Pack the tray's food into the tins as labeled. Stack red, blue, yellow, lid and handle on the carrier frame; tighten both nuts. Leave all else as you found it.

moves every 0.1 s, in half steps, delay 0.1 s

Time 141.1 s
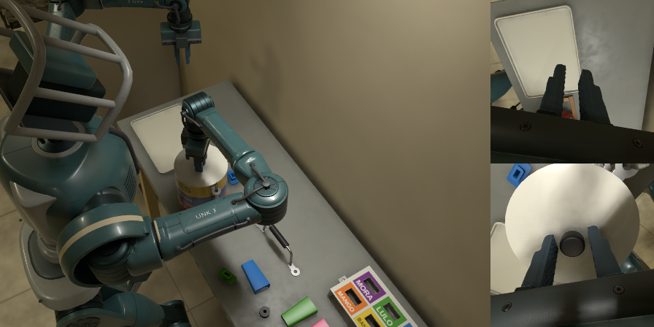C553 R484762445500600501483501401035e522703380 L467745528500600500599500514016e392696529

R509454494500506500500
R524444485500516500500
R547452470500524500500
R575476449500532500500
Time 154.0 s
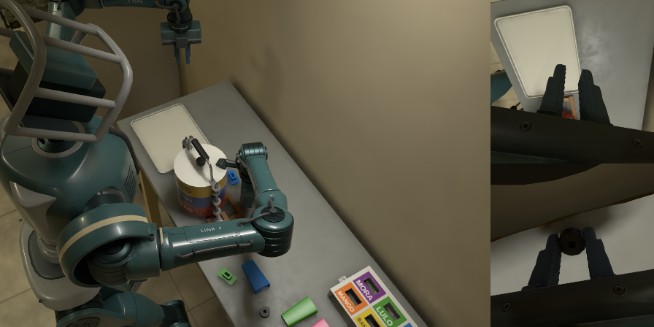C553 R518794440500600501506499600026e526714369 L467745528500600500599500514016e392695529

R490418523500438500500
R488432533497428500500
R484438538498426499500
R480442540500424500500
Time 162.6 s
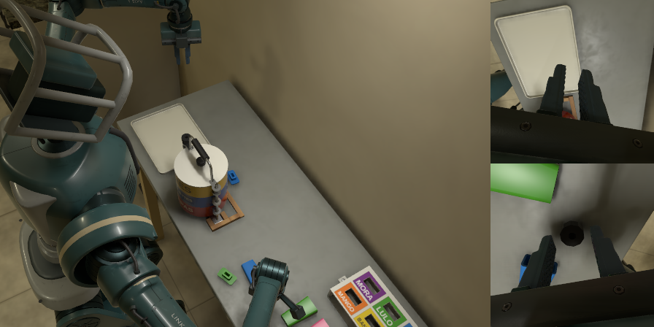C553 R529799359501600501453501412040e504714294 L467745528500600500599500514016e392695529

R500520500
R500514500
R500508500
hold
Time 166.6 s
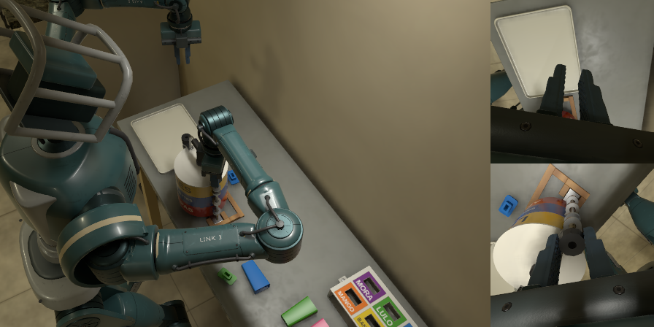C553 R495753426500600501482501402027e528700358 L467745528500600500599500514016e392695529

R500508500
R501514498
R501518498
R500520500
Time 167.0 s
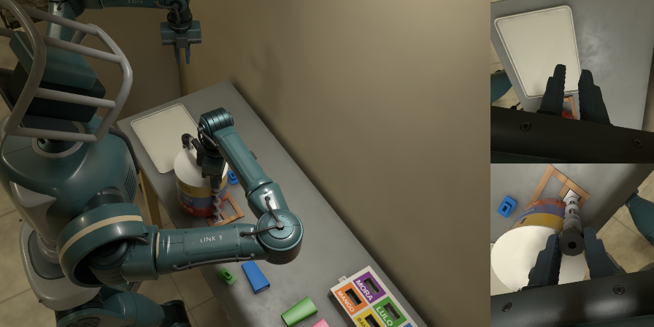C553 R496755426500600500482500402027e528701358 L467745528500600500599500514016e392695529

R500518500
R500516500
R500514500
R500510500
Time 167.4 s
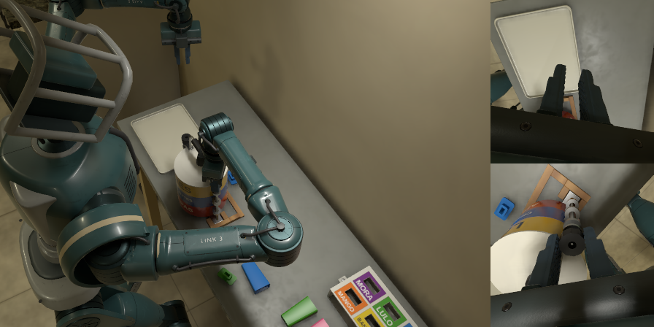C553 R496759426500600501482501402027e528703358 L467745528500600500599500514016e392695529

R500506500
hold
hold
hold
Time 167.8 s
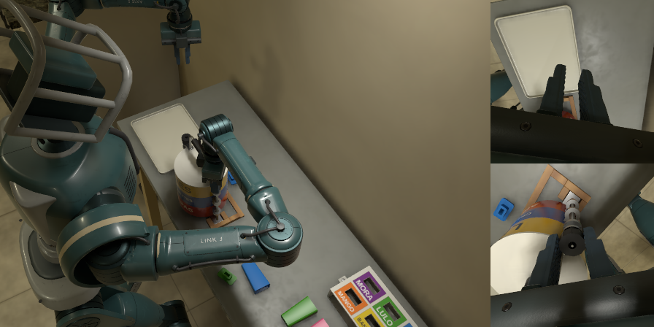C553 R495759426500600501482501402026e528704358 L467745528500600500599500514016e392695529

hold
R500502500500546500500
R500502500502592501500
R500502500502614501500
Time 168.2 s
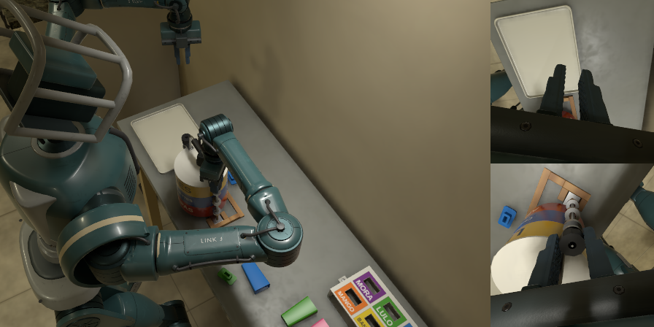C553 R495759426500600500462501408026e528704358 L467745528500600500599500514016e392695529

R500502500500616500500e500494500
R500502500500616500500
R500502500500616500500
R500502500500616500500
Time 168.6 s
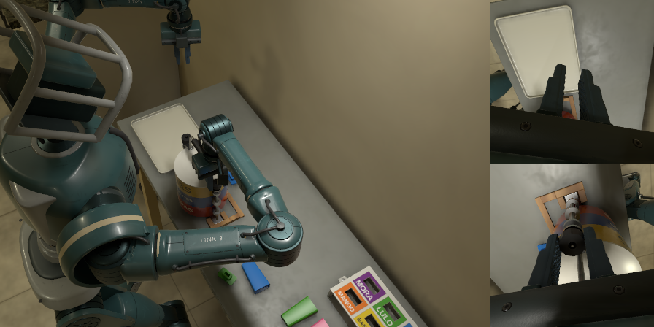C553 R495759426500600501406501466026e528703358 L467745528500600500599500514016e392695529

R500502500500608500500
R500502500500570500500
R502502501500518500510
R502502501500458500505e500496500
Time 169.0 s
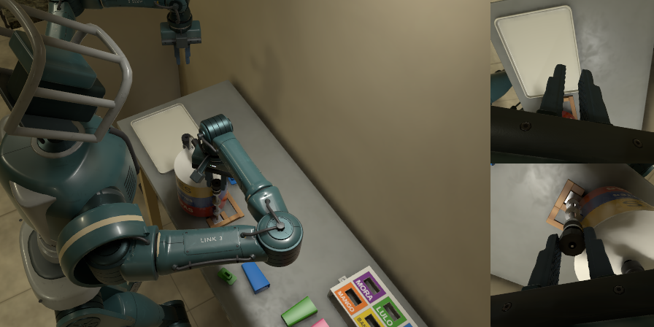C553 R495760426500600501404500527028e528703358 L467745528500600500599500514016e392695529

R500500500500412500500
R500498500500390500500
R500500500500386500500
R500500500500386500500
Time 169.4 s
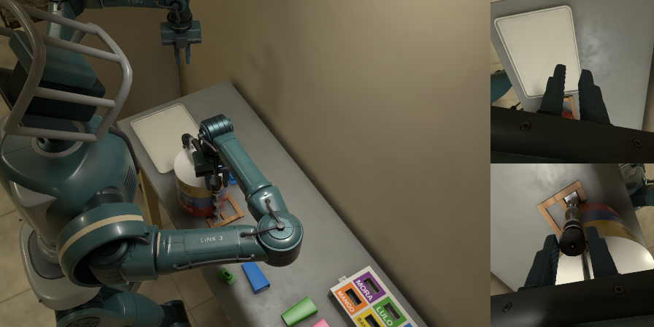C553 R496760426500600501406500465031e528703358 L467745528500600500599500514016e392695529

R500500500500386500500
R500500500500384500500
R500500500500394500500
R500500500500432500500
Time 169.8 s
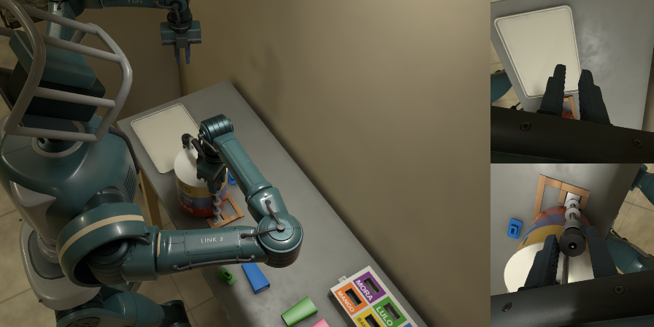C553 R496760426500600501462501408031e528704358 L467745528500600500599500514016e392695529

R500500500500484500488e500496500
R500500500500544500500
R500500500500590500500
R500500500500612500500
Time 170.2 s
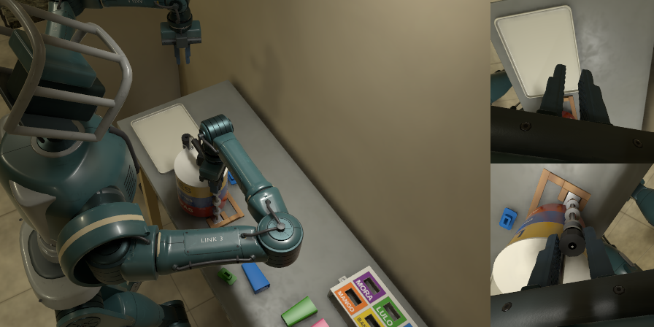C553 R496760426500600501459501409027e528704358 L467745528500600500599500514016e392695529

R500500500500614500500e499490502
R500500500500616500491
R500500500500616500500
R500500500500616500500
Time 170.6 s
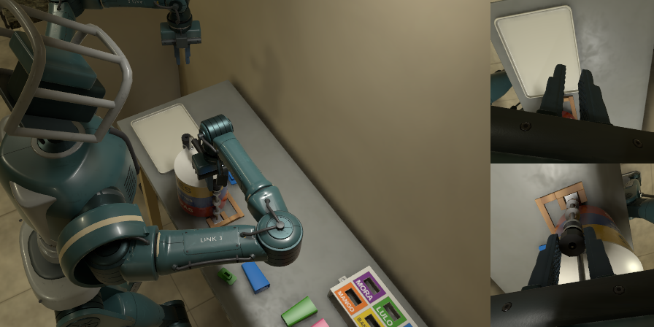C553 R495760426500600501405500469026e528703358 L467745528500600500599500514016e392695529

R500500500500606500500
R502500501500566500500
R502500501500516500510
R502500501501456498505
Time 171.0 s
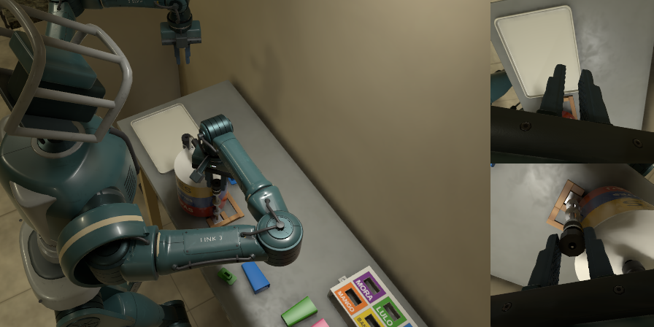C553 R495760426500600500404500528026e528703358 L467745528500600500599500514016e392695529

R500500500500410500500
R498500499500388500500
R500500500500384500500
R500500500500384500500
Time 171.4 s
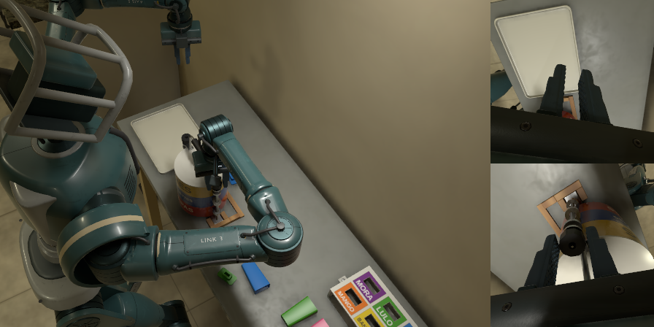C553 R496760426501600501406501466031e528704358 L467745528500600500599500514016e392695529

R500500500500384500500e499496502
R500500500500386500500
R500500500500394500500
R500500500500434500500
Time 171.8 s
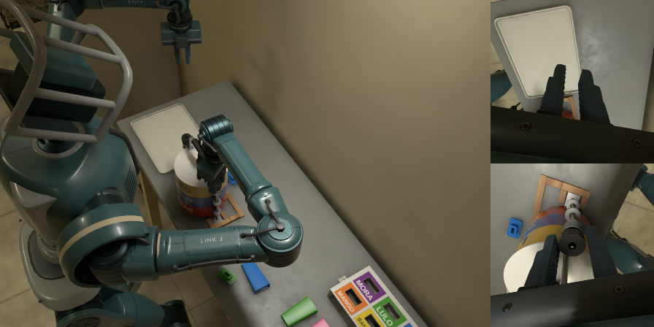C553 R496760426500600501462501407031e528704358 L467745528500600500599500514016e392695529

R500500500500484500488
R500500500500544500500
R500500500500590500500
R500502500500612500500
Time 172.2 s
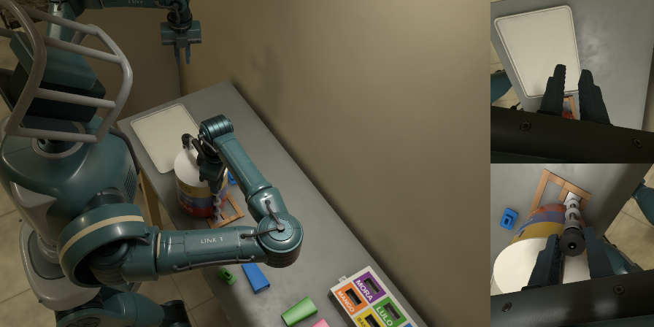C553 R496760426500600501459501409026e528704358 L467745528500600500599500514016e392695529

R500502500500614500500
R500502500500614500492e500490500
R500502500500616500500
R500502500500616500500
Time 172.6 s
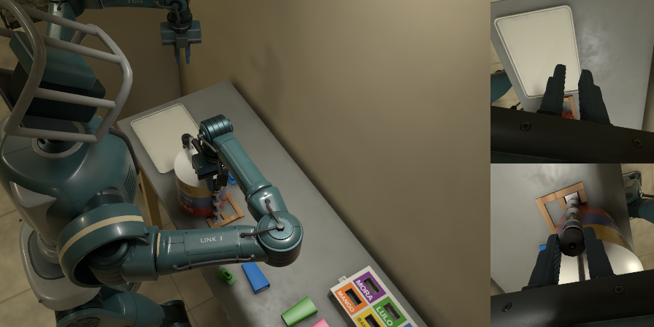C553 R496760426501600501405501468026e528703358 L467745528500600500599500514016e392695529

R500500500500608500500
R500500500500566500500
R500500500500514500510
R500500500500454500506
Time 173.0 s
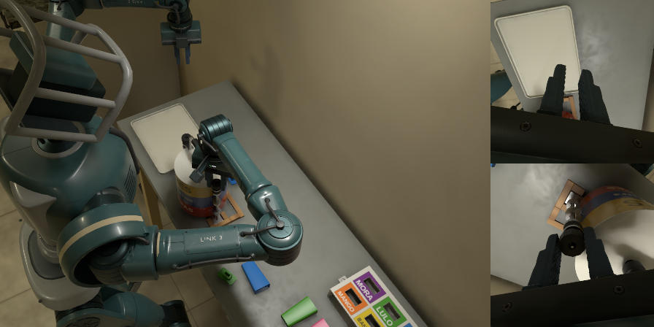C553 R495760426501600500404501528026e528703358 L467745528500600500599500514016e392695529

R500500500500410500500
R500500500500390500500
R500500500500386500500
R500500500500384500500
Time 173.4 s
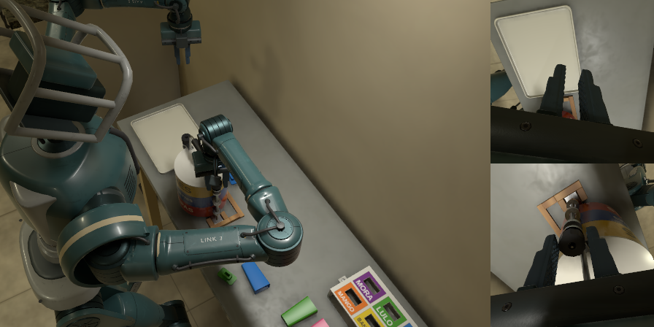C553 R495760426501600501406501465032e528703358 L467745528500600500599500514016e392695529

R500500500500386500500
R500500500500386500500e500500500
R500500500500392500500
R500502500500432500500
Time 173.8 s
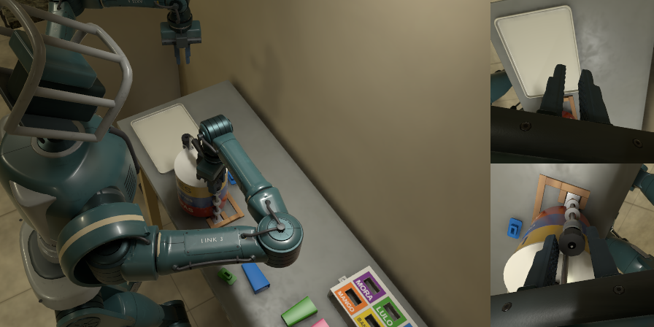C553 R495760426501600501462501407032e528704358 L467745528500600500599500514016e392695529

R500502500500474500500
hold
hold
R500500500500548500487
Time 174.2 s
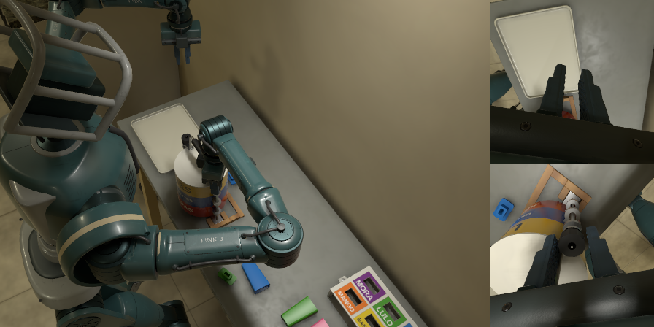C553 R495760426500600501482501402032e528704358 L467745528500600500599500514016e392695529

R500500500500594500500
R500500500500612500500e500494500
R500500500500614500500
R500500500500616500500
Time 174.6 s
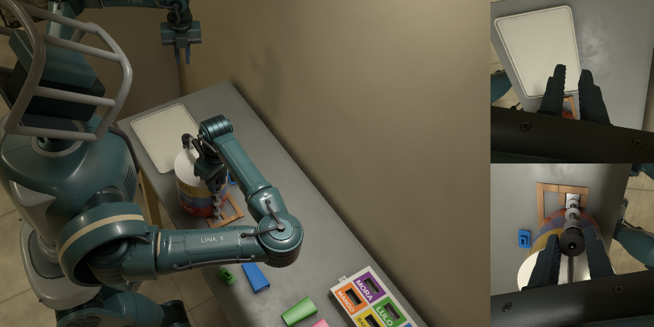C553 R495760426501600501427501431027e528704358 L467745528500600500599500514016e392695529

R500500500502616501500
R500500500502614501490e500492497
R500500500500608500500
R500500500500568500500
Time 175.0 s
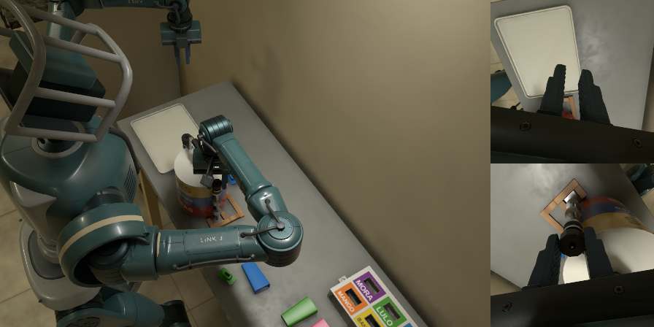C553 R495760426501600501400501507027e528703358 L467745528500600500599500514016e392695529

R500500500500518500510
R500500500500458500505
R500500500500412500500
R500500500500390500500
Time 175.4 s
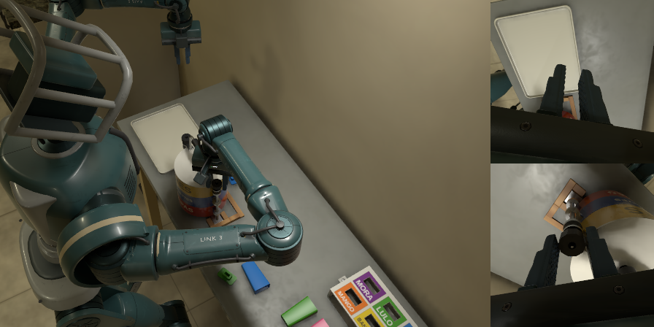C553 R495760426501600501400501506031e528703358 L467745528500600500599500514016e392695529

R500500500500386500500
R500500500500384500500
R500500500500384500500
R500500500500386500500
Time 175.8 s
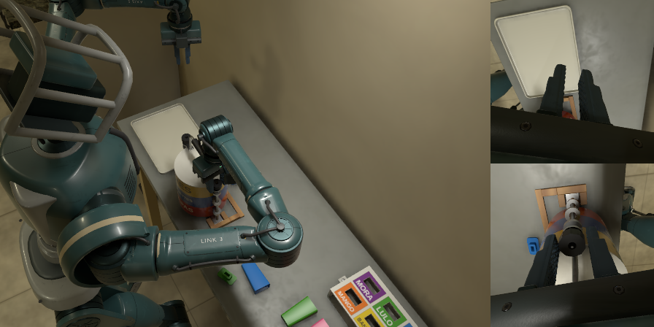C553 R495760426500600501429501430031e528704358 L467745528500600500599500514016e392695529

R500500500500394500500
R500500500500434500500
R500500500500484500488e500494500
R500500500500544500500
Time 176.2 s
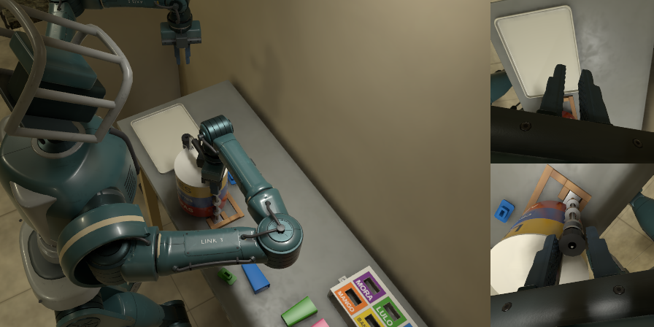C553 R495760426500600501480501402031e528705358 L467745528500600500599500514016e392695529

R500500500500590500500
R500500500500612500500
R500500500500616500500
R500500500500616500500e500494500
